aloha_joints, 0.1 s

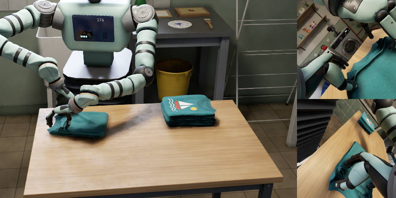R joints 81 55 -92 117 91 -52 6, 387 -87 39, 3 -22 -98, 3 98 -22, 51, tips 12 8 104, 18 71 106, 3 71 106. L joints 58 13 -42 67 99 -71 -32, 510 -87 34, 0 -22 -98, 0 98 -22, 50, tips 12 -8 104, 18 -70 105, 3 -71 105. Torso joints 238. Base. Camera 2002 331 941, -89 -3 -46, -5 100 2
[1.008, 0.235, -0.730, 1.170, 1.736, -1.248, -0.552, 0.62, 0.012, -0.008, 0.104, 0.018, -0.070, 0.105, 0.003, -0.071, 0.105, 1.421, 0.958, -1.600, 2.044, 1.588, -0.902, 0.100, 0.63, 0.012, 0.008, 0.104, 0.018, 0.071, 0.106, 0.003, 0.071, 0.106, 0.238, 0.000, 0.000, 0.000]

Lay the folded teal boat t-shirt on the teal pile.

[1.024, 0.206, -0.736, 1.140, 1.722, -1.234, -0.553, 0.63, 0.012, -0.007, 0.104, 0.018, -0.070, 0.105, 0.003, -0.071, 0.105, 1.411, 0.993, -1.600, 2.054, 1.600, -0.895, 0.063, 0.63, 0.012, 0.008, 0.104, 0.018, 0.071, 0.106, 0.003, 0.071, 0.106, 0.238, 0.000, 0.000, 0.000]
